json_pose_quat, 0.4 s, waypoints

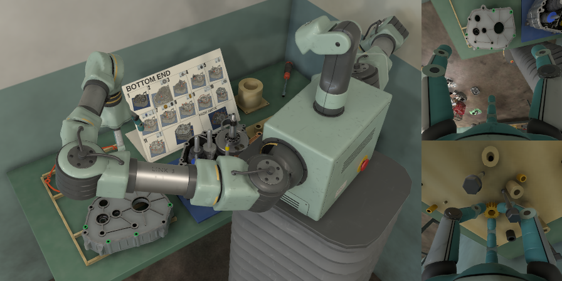R 261 -480 21, 0 0 -100, 1 -100 0, 24, tips 0 -20 146, 17 10 146, -18 10 146. L 465 259 402, 0 0 -100, 0 -100 0, 142, tips 0 82 147, 71 -41 147, -71 -41 147. Base. Camera -295 785 1295, 46 -54 -70, -76 -65 0
{"right": {"position": [0.261, -0.480, 0.021], "rotation": [0.002, -1.000, -0.003, 0.000], "gripper": 0.024, "thumb": [0.000, -0.020, 0.146], "index": [0.017, 0.010, 0.146], "middle": [-0.018, 0.010, 0.146]}, "left": {"position": [0.465, 0.259, 0.402], "rotation": [0.000, -1.000, 0.000, -0.001], "gripper": 0.142, "thumb": [0.000, 0.082, 0.147], "index": [0.071, -0.041, 0.147], "middle": [-0.071, -0.041, 0.147]}, "base": [0.000, 0.000, 0.000]}

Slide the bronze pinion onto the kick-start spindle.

{"right": {"position": [0.261, -0.480, 0.055], "gripper": 0.009, "thumb": [0.000, -0.011, 0.143], "index": [0.004, 0.002, 0.140], "middle": [-0.005, 0.003, 0.140]}, "left": {"position": [0.465, 0.260, 0.402], "rotation": [0.000, -1.000, -0.001, 0.001]}}
